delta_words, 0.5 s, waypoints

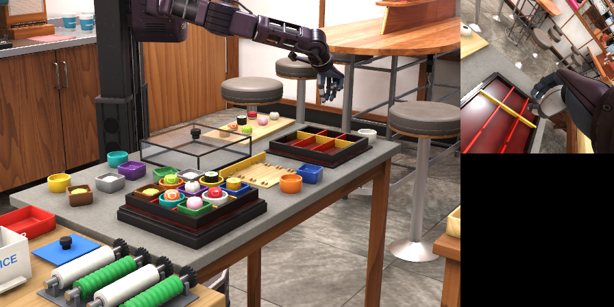R 284 450 1845, 0 100 0, 63 0 77, 17, tips 13 25 104, 20 54 105, 5 54 105, -8 34 55, -18 33 50. Base. Camera 607, 0 32 95, 100 1 0

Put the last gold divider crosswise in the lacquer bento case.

R left 82 down 18 near 66 cw 29 close 1t499501501i499500500m500500501r500500501l500500501 B500500500
